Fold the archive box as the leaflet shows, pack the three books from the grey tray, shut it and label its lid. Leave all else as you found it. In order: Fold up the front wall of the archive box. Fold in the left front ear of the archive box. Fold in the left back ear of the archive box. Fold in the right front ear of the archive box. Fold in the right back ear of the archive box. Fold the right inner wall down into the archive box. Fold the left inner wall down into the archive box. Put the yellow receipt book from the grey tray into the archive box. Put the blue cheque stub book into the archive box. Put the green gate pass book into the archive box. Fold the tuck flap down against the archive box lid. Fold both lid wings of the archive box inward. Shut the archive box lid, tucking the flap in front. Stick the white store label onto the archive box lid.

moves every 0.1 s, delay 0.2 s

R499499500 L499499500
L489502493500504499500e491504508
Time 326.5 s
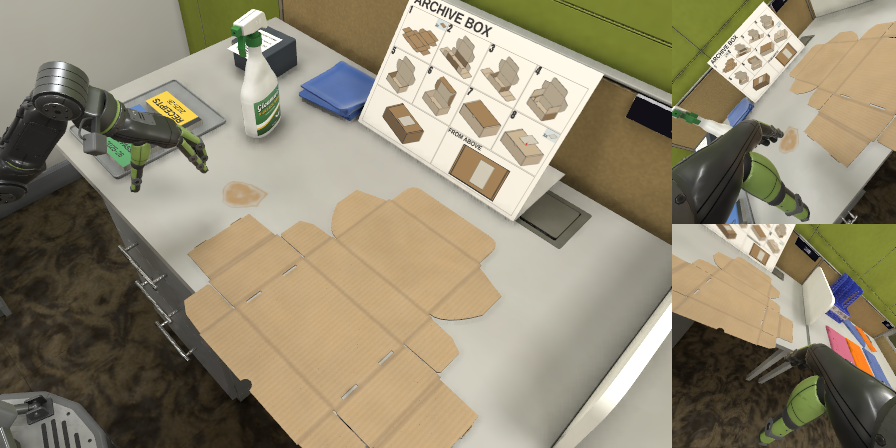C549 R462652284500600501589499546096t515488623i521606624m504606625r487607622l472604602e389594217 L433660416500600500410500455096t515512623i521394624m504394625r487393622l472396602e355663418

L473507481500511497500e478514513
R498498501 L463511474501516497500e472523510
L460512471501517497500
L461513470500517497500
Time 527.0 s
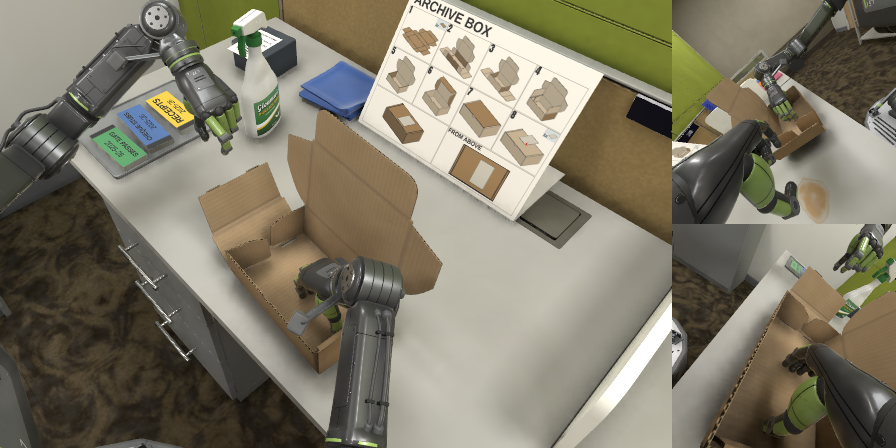C549 R497690369500600502443499582079t515498624i521594625m504592624r487595622l472595607e502658278 L451657433513598484438521575037t516489613i515416615m506457577r490460567l479461560e380651423

Lm500452518r498440530l491435528
Lt500504500i502496500l494446506
Lt499503499m500487499r501484498l499472494
Lr500491499l501491496
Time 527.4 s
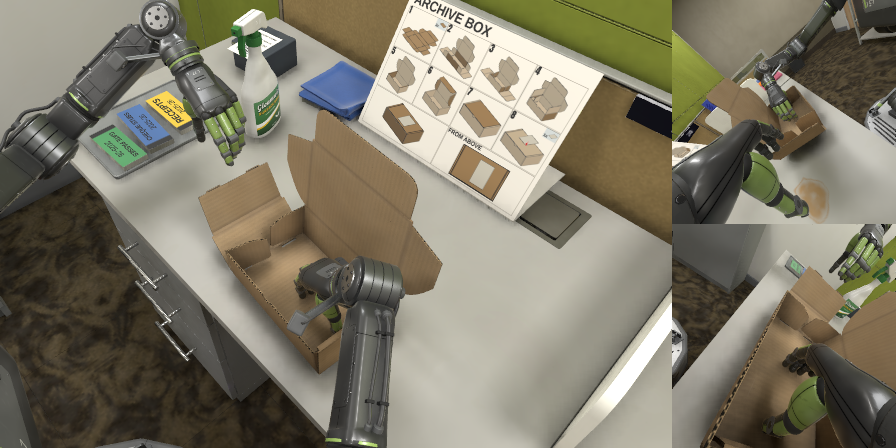C549 R497690369500600502443499582079t515498624i521594625m504592624r487595622l472595607e502658278 L450657433513598484438521575092t516510623i520398625m504407626r487411624l473425610e380651423

Lt500501500r500494499
Lt500490501i500505500m500506500r500504500l500503502
Lt500489502m500506501r500504500l500504502
Li500502500m500506500r500504500l500504502
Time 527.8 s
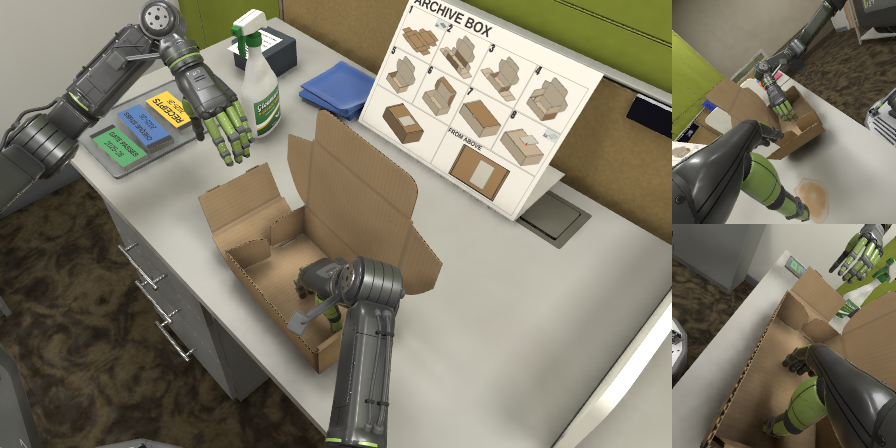C549 R497690369500600502443499582079t515498624i521594625m504592624r487595622l472595607e502658278 L450657433513598484438521575096t515512623i521396625m504394625r487394622l472397603e380651423

Lt500494500m500505500r500504500
Lm500505500
Lt500496500m500505500r500504500
Lt500495500i501492498m500505500r500504500
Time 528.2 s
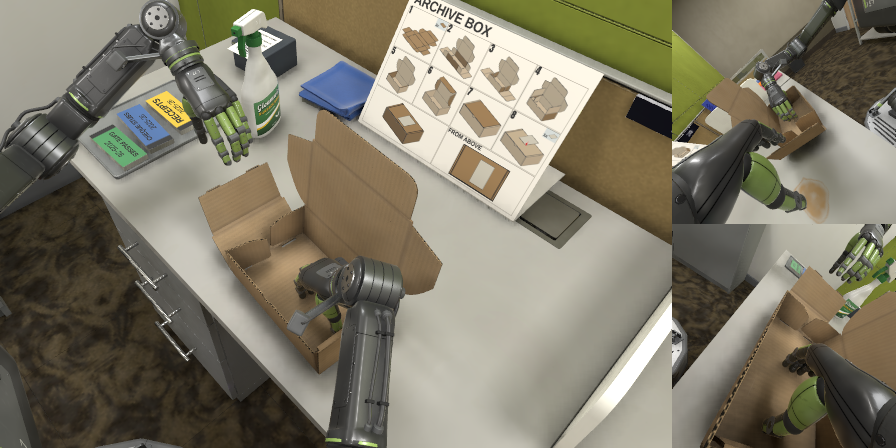C549 R497690369500600502443499582079t515498624i521594625m504592624r487595622l472595607e502658278 L451657433513598484437521575083t515501625i520405627m504402625r488400622l472402605e380651423

Lt500495500m500505500r500504500l500501500
Lt500496500i500493498m500505500r500504500
Lt500496500m500505500r500504500
Lt500496500m500505500r500504500l500510504
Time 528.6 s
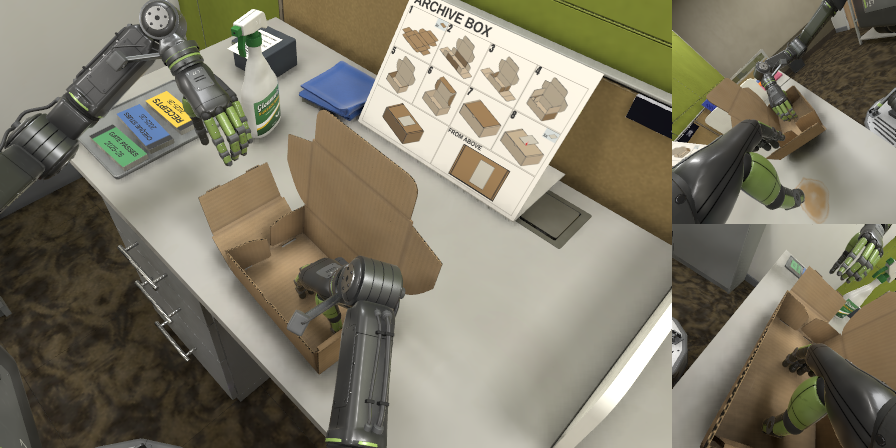C549 R497690369500600502443499582079t515498624i521594625m504592624r487595622l472595607e502658278 L451657433513598484438521575076t515495624i521399626m504409625r488405622l472402606e380651423

Lt500496500m500505500r500504500l500515504
Lt500496500m500505500r500504500
Lm500505500r500504500
Lt500497500m500505500r500504500l500503500
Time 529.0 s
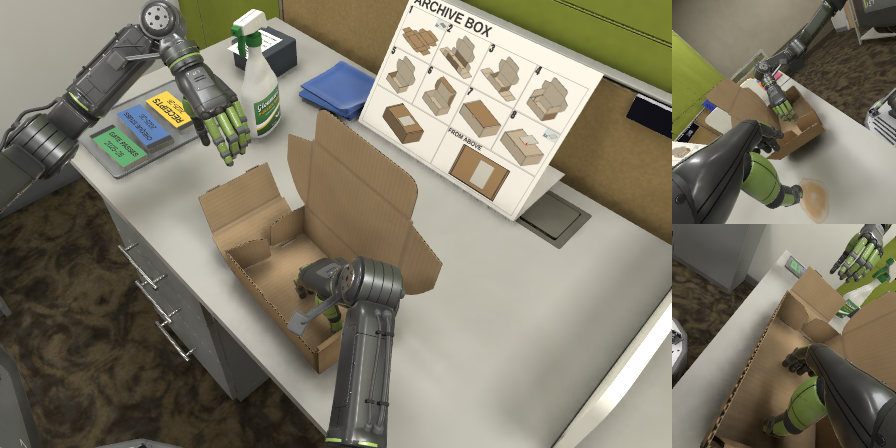C549 R497690369500600502443499582079t515498624i521594625m504592624r487595622l472595607e502658278 L451657433513598484437521575070t515490624i521396625m504415625r488410622l472412609e380651423

Lt500497500m500505500r500505500l500503500
Lm500505500r500505500l500503500
Lt500497500m500505500r500505500l500503500
Lt500502500m500505500r500505500l500503500
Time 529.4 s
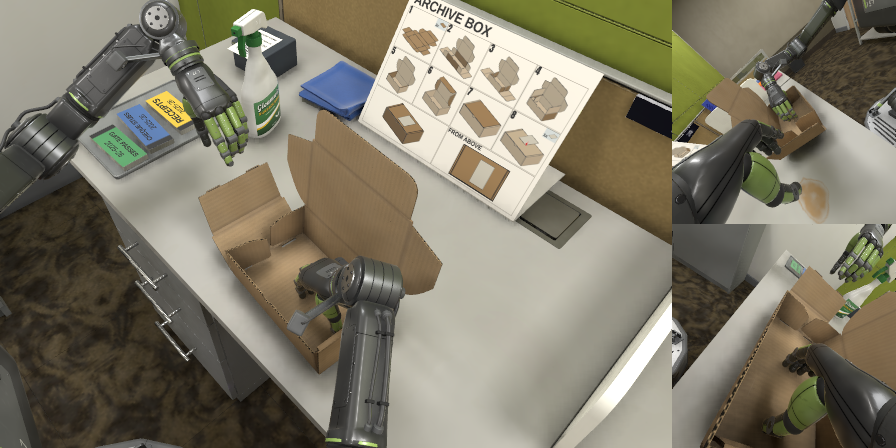C549 R497690369500600502443499582079t515498624i521594625m504592624r487595622l472595607e502658278 L450657433513598484437521575063t515486624i521396625m504421625r488415622l472420610e380651423

Lm500505500r500505500l500503500
Lm500505500r500505500l500503500
Lm500505500r500505500l500504500
Lm500505500r500505500l500504500
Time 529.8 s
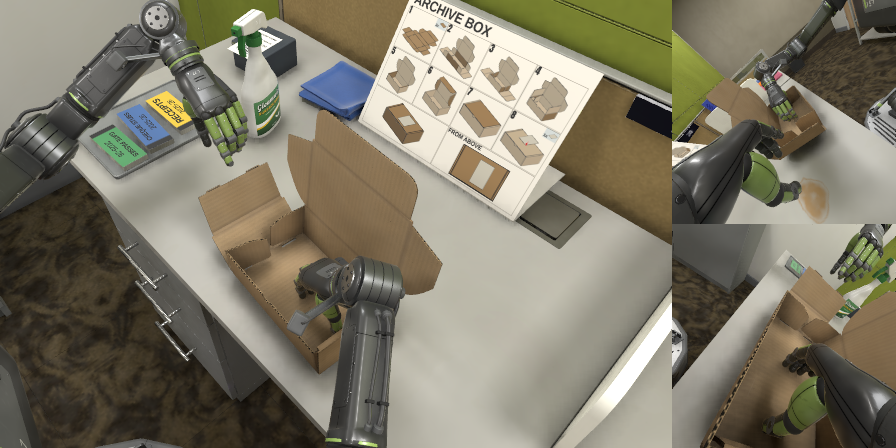C549 R497690369500600502443499582079t515498624i521594625m504592624r487595622l472595607e502658278 L450657433513598484437521575060t515486624i521396625m504428625r488422622l472424610e380651423

Lm500505500r500506500l500504500
Lm500505500r500505500l500504500
Lm500505500r500506500l500505500
Lm500505500r500506500l500506500
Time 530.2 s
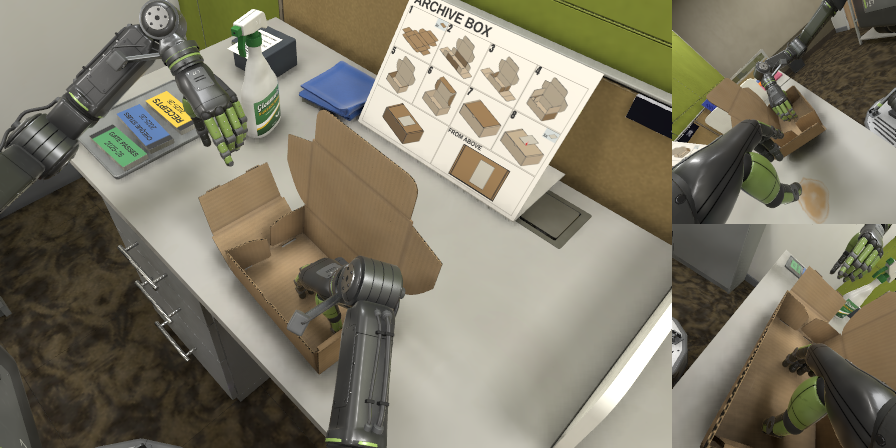C549 R497690369500600502443499582079t515498624i521594625m504592624r487595622l472595607e502658278 L450657433513598484437521575058t515488624i521396625m504434625r488428622l472428610e380651423

Lm500505500r500506500l500506500
Lm500505500r500506500l501506500
Lm500505500r500506500l501506500
Lm500505500r500506500l500506500
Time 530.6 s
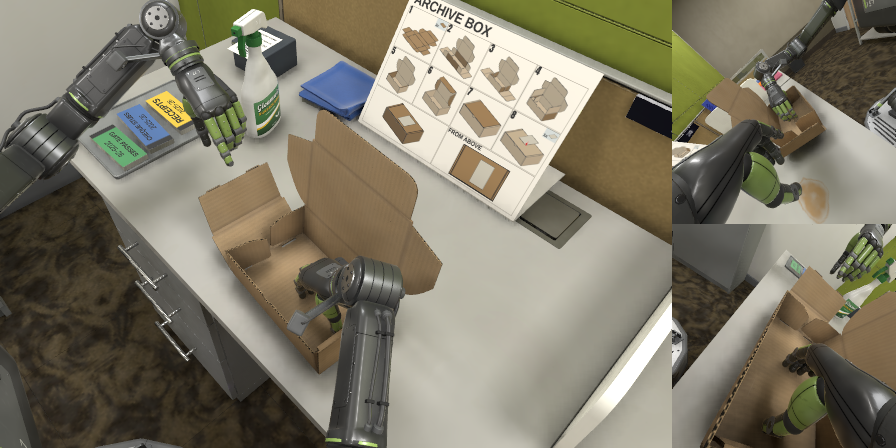C549 R497690369500600502443499582079t515498624i521594625m504592624r487595622l472595607e502658278 L450657433513598484437521575054t515488624i521396625m504440625r488436622l472435610e380651423

Lm500505500r500506500l500506500
Lt500493500i500502501m500501500r499488500l499491500
Lt500481498i500509503m500503498r500483500l500482499
Lt499493500i500504501m500502500r500506499l500505499
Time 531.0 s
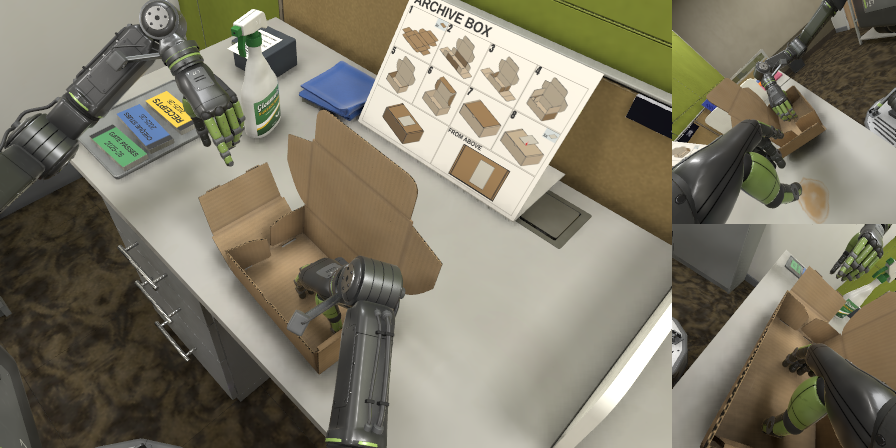C549 R497690369500600502443499582079t515498624i521594625m504592624r487595622l472595607e502658278 L450657433513598484437521575051t516488624i521396625m504447626r488443622l472443610e380651423

Lt500495500i500503499r500506499l501507499
Lt500497501r500507499l502507500
Li500502499r500506500l501506500
Lt500495500i500505500r500505500l500505500
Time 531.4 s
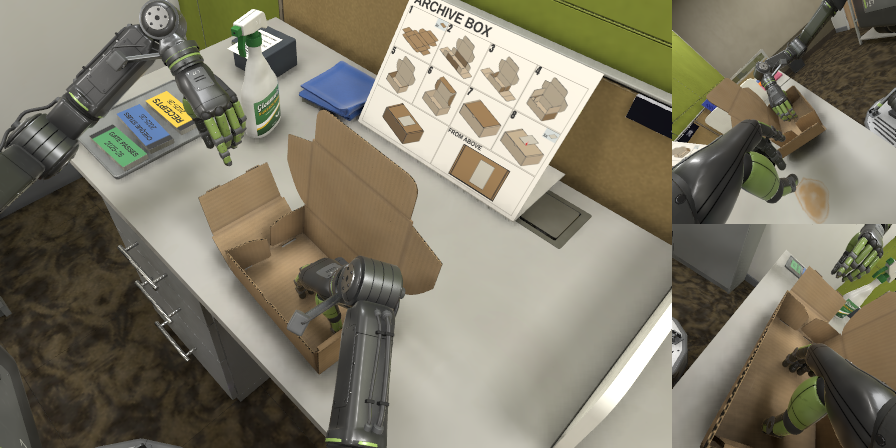C549 R497690369500600502443499582079t515498624i521594625m504592624r487595622l472595607e502658278 L450657433513598484438521575036t515476624i521403626m504449625r487441622l471441609e380651423

Lt500495500i500506500r500505500l500506500
Lt500495500i500505500r500505500
Lt500495500i500505500
Lt500495500i500506500
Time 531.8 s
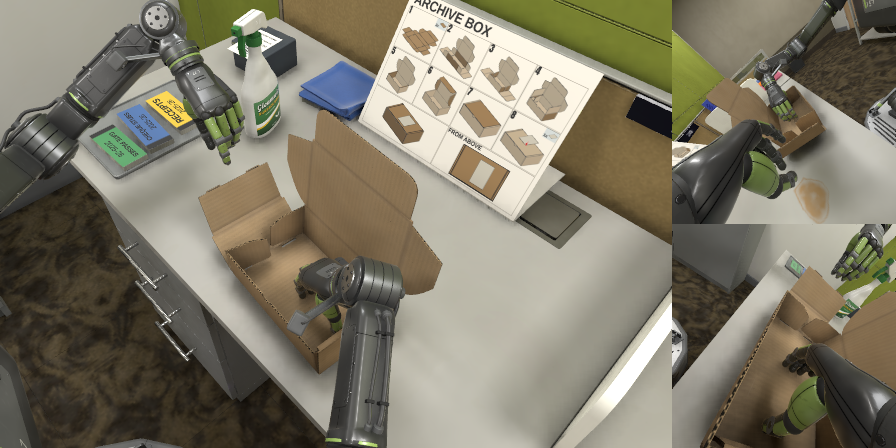C549 R497690369500600502443499582079t515498624i521594625m504592624r487595622l472595607e502658278 L451657433513598484437521575027t515470625i521408625m504449626r487445622l472446609e380651423

Lt500495500i500505500
Lt499495500i500505500
Lt499495500i500505500
Lt500495500i500505500
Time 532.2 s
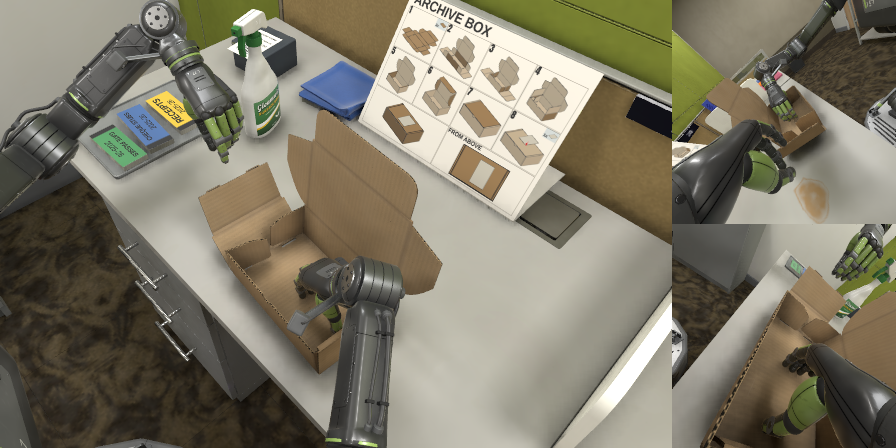C549 R497690369500600502443499582079t515498624i521594625m504592624r487595622l472595607e502658278 L450657433513598484437521575018t516464625i521414625m504449626r487449622l472447610e380651423

Lt500495500i500505500
Li500505500
Li500505500
Li500505500
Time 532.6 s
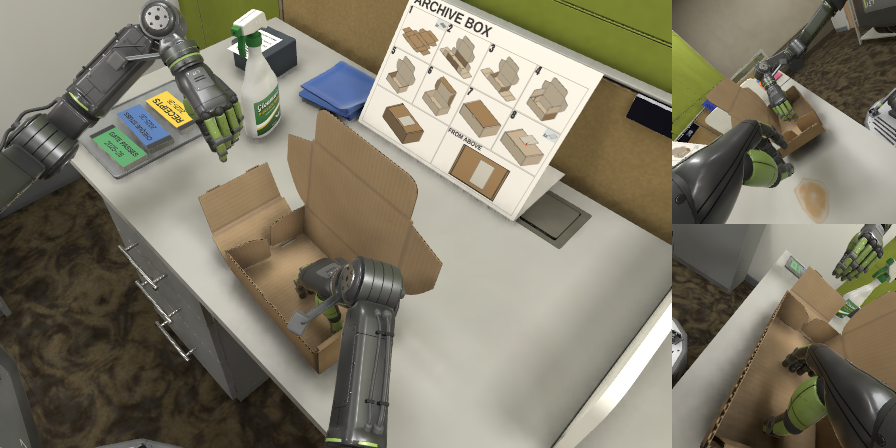C549 R497690369500600502443499582079t515498624i521594625m504592624r487595622l472595607e502658278 L450657433513598484437521575009t515459625i521421625m504449626r487449622l472447610e380651423

Li500505500
Li500505500
Li500505500
Li500505500
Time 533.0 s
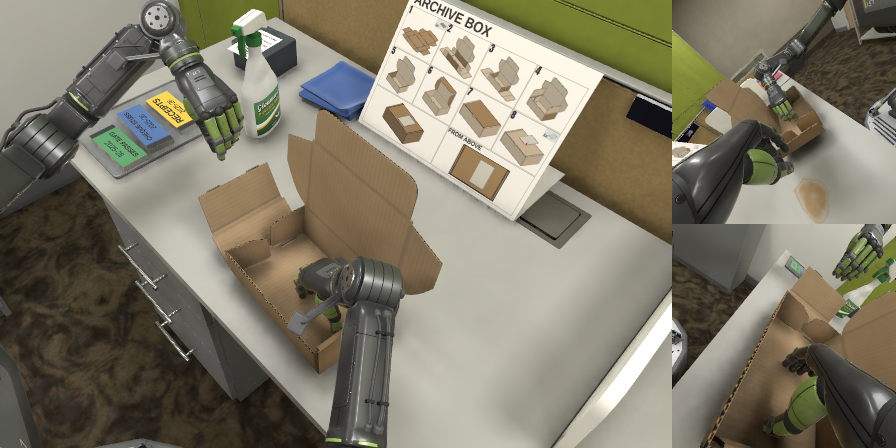C549 R497690369500600502443499582079t515498624i521594625m504592624r487595622l472595607e502658278 L450657433513598484437521575005t515457625i521427625m504449626r487449622l472447610e380651423

L502502498i500505500
L505512493499500499500i500505500
L509521488498500498500i501505500
L510525487497500498500i501505500
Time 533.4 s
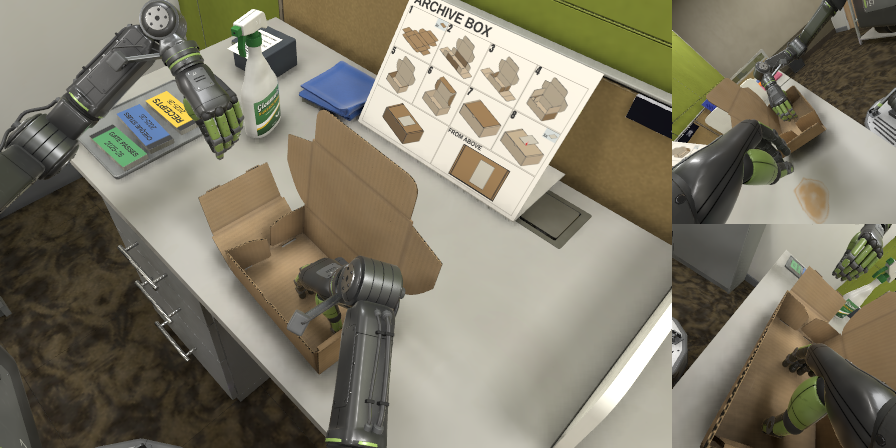C549 R497690369500600502443499582079t515498624i521594625m504592624r487595622l472595607e502658278 L451658432513598484438521575001t515457625i520433625m504449626r487449622l472447610e380651423

L511522486497500498500i500505500
L513511484i500505500
L516499481t500506499m500494500r500493500l500493500
L518494480499500499500i500502500m500493500
